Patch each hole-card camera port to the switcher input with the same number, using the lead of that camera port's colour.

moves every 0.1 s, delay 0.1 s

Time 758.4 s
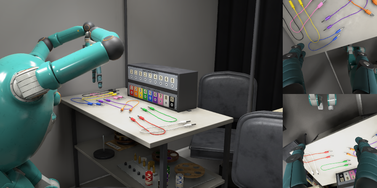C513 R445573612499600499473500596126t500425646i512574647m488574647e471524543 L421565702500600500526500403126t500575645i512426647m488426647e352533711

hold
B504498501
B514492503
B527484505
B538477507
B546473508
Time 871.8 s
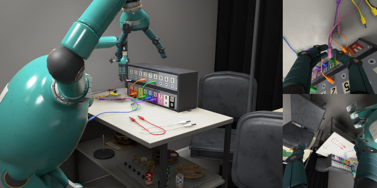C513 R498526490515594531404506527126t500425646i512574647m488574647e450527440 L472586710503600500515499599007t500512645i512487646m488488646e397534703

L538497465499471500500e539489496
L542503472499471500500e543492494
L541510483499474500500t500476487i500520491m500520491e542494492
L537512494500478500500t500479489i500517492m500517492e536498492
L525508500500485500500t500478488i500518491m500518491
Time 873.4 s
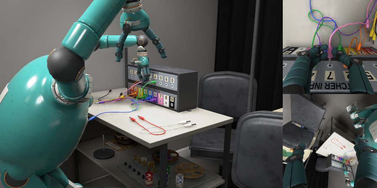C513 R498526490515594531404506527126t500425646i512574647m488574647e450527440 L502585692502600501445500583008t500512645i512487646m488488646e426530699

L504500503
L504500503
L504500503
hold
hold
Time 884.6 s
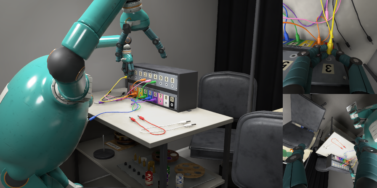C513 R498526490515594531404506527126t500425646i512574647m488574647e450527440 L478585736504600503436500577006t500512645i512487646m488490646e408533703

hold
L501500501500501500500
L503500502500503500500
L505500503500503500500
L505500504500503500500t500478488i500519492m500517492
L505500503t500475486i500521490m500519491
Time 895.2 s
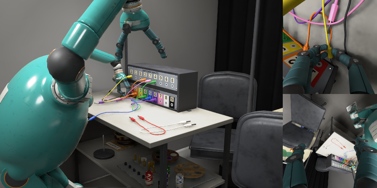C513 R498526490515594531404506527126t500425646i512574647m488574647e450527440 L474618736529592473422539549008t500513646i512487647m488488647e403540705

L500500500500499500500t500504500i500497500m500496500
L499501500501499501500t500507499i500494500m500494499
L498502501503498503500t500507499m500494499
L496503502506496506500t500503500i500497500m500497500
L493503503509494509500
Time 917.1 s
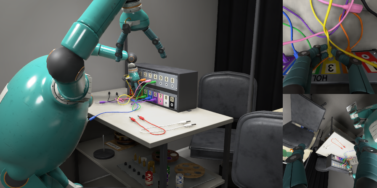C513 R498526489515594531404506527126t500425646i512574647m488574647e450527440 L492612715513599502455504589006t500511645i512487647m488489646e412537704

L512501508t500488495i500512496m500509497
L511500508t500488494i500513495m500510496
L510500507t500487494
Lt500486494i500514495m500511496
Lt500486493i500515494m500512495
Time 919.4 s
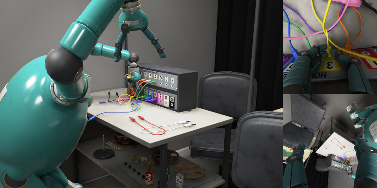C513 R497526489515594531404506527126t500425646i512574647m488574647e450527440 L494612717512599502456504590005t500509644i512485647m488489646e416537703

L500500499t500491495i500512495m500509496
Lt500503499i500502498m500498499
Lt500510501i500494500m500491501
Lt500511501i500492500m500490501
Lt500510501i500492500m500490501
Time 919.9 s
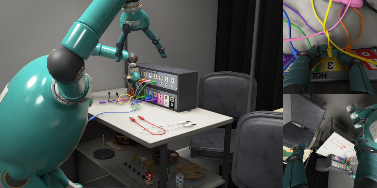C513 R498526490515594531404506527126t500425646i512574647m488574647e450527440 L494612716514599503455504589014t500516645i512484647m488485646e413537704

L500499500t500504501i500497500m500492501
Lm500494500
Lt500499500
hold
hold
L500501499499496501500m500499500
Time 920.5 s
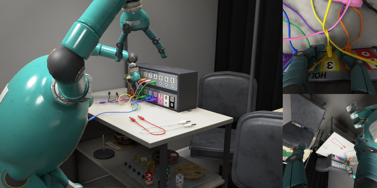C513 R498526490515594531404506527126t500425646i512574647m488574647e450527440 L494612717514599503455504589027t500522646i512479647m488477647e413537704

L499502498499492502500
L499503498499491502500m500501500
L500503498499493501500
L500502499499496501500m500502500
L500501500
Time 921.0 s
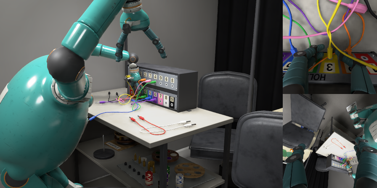C513 R498526490515594531404506527126t500425646i512574647m488574647e450527440 L493613716512599503445504584026t500522645i512479647m488477646e414537704

Lm500502500
Lt500496500i500504500m500504500
Lt500495500i500505500m500505500
Lt500495500i500505500m500505500
Lt500495500i500505500m500505500
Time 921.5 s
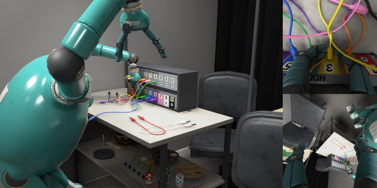C513 R498526490515594531404506527126t500425646i512574647m488574647e450527440 L493613716511599503444504583019t500518645i512482647m488482647e414537704

Lt500495500i500505500m500505500
Lt500499500i500505500m500505500
Lt500501500i500505500m500505500
Lt500498500i500501500m500501500
Lt500486494i500509496m500509496
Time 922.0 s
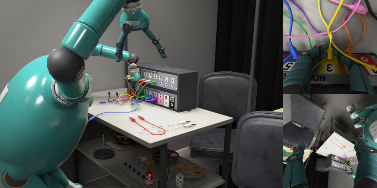C513 R498526490515594531404506527126t500425646i512574647m488574647e450527440 L493613716511599503444504583011t500516646i512488647m488487647e415537704

Lt500474487i500518491m500518491
Lt500467480i500525487m500525487
Li500524488
Lt500470482i500523488
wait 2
L504500503
L508500506
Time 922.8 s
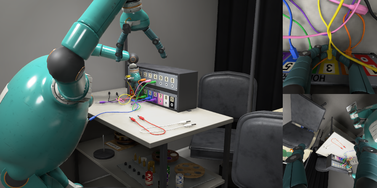C513 R498526490515594531404506527126t500425646i512574647m488574647e450527440 L493613716511599502444504583006t500512645i512490646m488488646e414537704

L511500508
L514500511e513498497
L516500512
L518499514
hold
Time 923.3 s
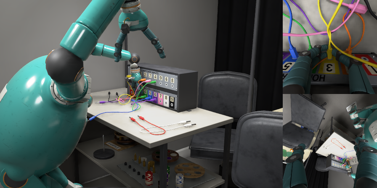C513 R497526489515594531404507527126t500425646i512574647m488574647e451527440 L494613716508600501445504583006t500512645i512489646m488488646e418537703

L503503503500500500500
hold
hold
hold
L506502504500499500500
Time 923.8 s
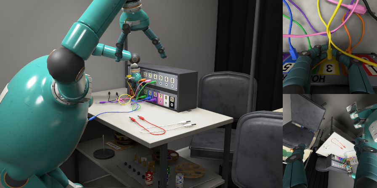C513 R498526489515594531404506527126t500425646i512574647m488574647e451527440 L493613716507600500445504584006t500512644i512489646m488488646e418537703

hold
L505502503
L504502502
L503501502
L502501502
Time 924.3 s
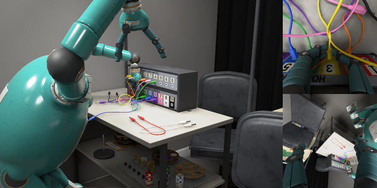C513 R498526489515594531404506527126t500425646i512574647m488574647e451527440 L493613716507600500445504583006t500512644i512489646m488488646e418537703

L501501501
hold
L501500501
L503500502
L505501504
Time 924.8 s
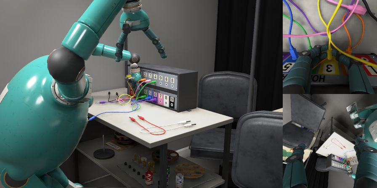C513 R498526489515594531404506527126t500425646i512574647m488574647e451527440 L493613716507600500445504583006t500512644i512489646m488487646e417537703

L506501504
hold
hold
L507501506
L510501508
hold
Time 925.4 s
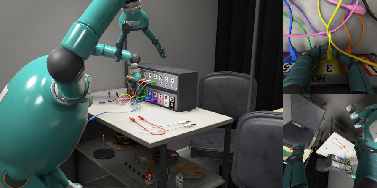C513 R498526489515594531404506527126t500425646i512574647m488574647e451527440 L493613716506600500445504583006t500512644i512489646m488487646e418537703

hold
hold
L512500509
L514500511
L515501511
hold
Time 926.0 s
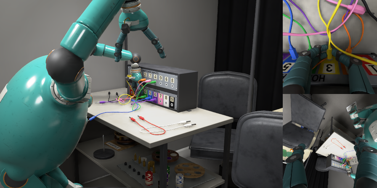C513 R497526489515594531404506527126t500425646i512574647m488574647e451527440 L494613716505600499445504584006t500512644i512489646m488487646e420538703

L514501511
hold
hold
L510501508
L506501505
L502501502
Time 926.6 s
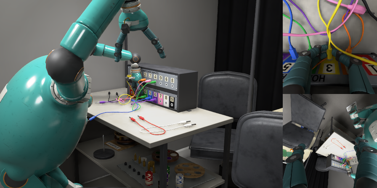C513 R497526489515594531404506527126t500425646i512574647m488574647e451527440 L493613716506600499445504584006t500512644i512489646m488487646e419538703

L499501499
L497501497
L496501496500500500500
hold
hold
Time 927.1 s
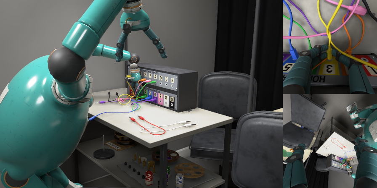C513 R498526490515594531404506527126t500425646i512574647m488574647e451527440 L493613716508600501445504583006t500512644i512489646m488487646e416537704

L496501496
L494501496
L493501495
L493501494
hold
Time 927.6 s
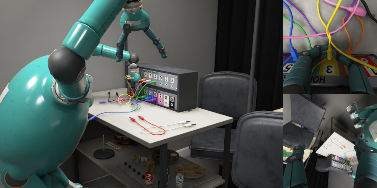C513 R498526490515594531404506527126t500425646i512574647m488574647e451527440 L492613715509600501445504583006t500512644i512490646m488487646e415537704

hold
hold
L497501498
L500500500m500524488
L500500501t500478488i500517492m500518492
L499499502t500493497i500504498m500506498
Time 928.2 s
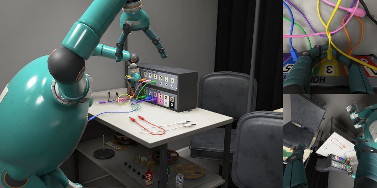C513 R498526490515594531404506527126t500425646i512574647m488574647e451527440 L492613715508600500445504583006t500512644i512489646m488487646e415537703

L497494503t500506501i500494500m500496500
L496488504t500507501i500493500m500495500
L495485507t500508501i500494500m500496500
L494487509t500504501
L495492509t500501500i500499500m500499500
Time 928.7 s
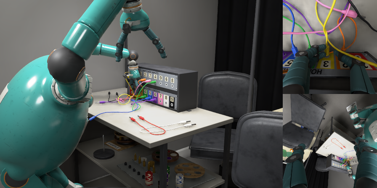C513 R498526490515594531404506527126t500425646i512574647m488574647e451527440 L491609717508600500445504583018t500518645i512483647m488482647e414537704

L496495508
Li500501500m500501500
hold
hold
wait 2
L499500500
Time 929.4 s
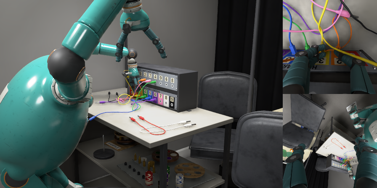C513 R498526490515594531404506527126t500425646i512574647m488574647e451527440 L489606720507600500445504583020t500519645i512482647m488482647e412536704

hold
hold
hold
L504502499501499498500
L508504497502499495500
L510507494
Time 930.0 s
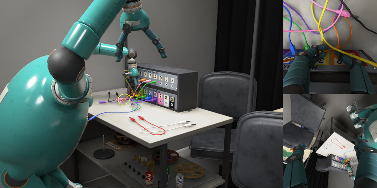C513 R498526490515594531404506527126t500425646i512574647m488574647e451527440 L489606720509600501445504583020t500519645i512482647m488482647e412536704

L509509492e508499499
L507512493e507500499
L503514496e506502500
L500515498e503502500
L499512499
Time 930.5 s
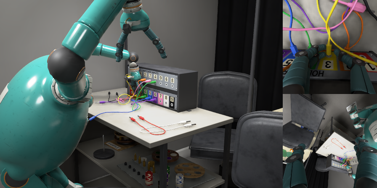C513 R498526490515594531404506527126t500425646i512574647m488574647e451527440 L493612717512599502444505583020t500519645i512482647m488482647e415537704

L496508497
L494503496
L496498497
L499495498
L501494500
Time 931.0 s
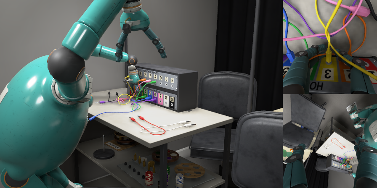C513 R498526490515594531404506527126t500425646i512574647m488574647e451527440 L492615715512599502444505583020t500519645i512482647m488482647e413537704

L501495501
L501497500
hold
hold
hold
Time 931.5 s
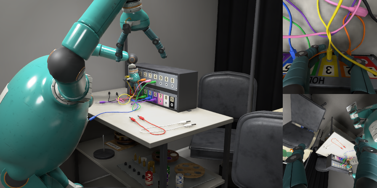C513 R498526490515594531404506527126t500425646i512574647m488574647e451527440 L492613715512599502444505583020t500519645i512482647m488482647e413537704

L501499500t500495500i500505500m500506500
L502498500
Lt500495500i500505500m500506500
Lt500500501i500505500m500506500
Lt500499500i500501500m500502500
Lt500486494i500510496m500511495
L501501501t500474487i500519491m500520490
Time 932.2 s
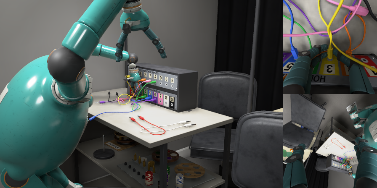C513 R498526490515594531404506527126t500425646i512574647m488574647e451527440 L493613715512599502444505583011t500516646i512487647m488487648e414537704

L503500503t500467480i500526487m500527486
L506500505i500525487
L508500506500500500500t500469481
L510499508
L510500508t500470482
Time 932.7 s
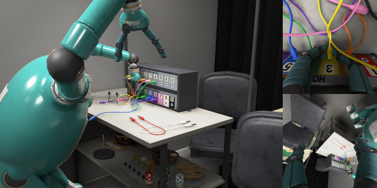C513 R498526489515594531404506527126t500425646i512574647m488574647e451527440 L493613716510599501445505583007t500513645i512488646m488488647e415537703

L510500508
hold
L508499506
hold
hold
L503499502
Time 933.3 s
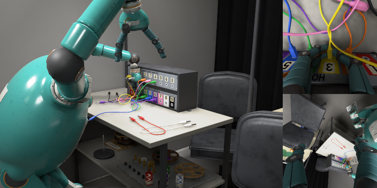C513 R498526489515594531404506527126t500425646i512574647m488574647e451527440 L494613717510600501445505583007t500513645i512488646m488488647e417538703

L499499499
L498499499
L499499499
hold
hold
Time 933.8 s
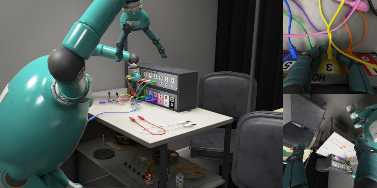C513 R498526490515594531404506527126t500425646i512574647m488574647e451527440 L494613716511599502445505583007t500513645i512489646m488488647e415537704

Li500524488m500526487
Lt500477488i500517492m500519491
Lt500493496i500504497m500506496
Lt500504500i500495500m500496499
Lt500505501i500494500m500495500
Lt500505501i500494500m500495500
Lm500495500
L499497501m500498500
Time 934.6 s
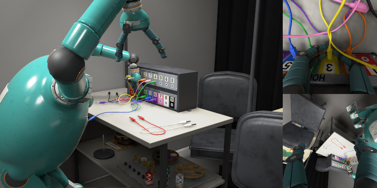C513 R498526490515594531404506527126t500425646i512574647m488574647e451527440 L494613716511599502445505583016t500517645i512484646m488484646e415537704

L497493503
L495488505i500501501
L492483506i500501500m500501500
L489478506i500501500
L487476504
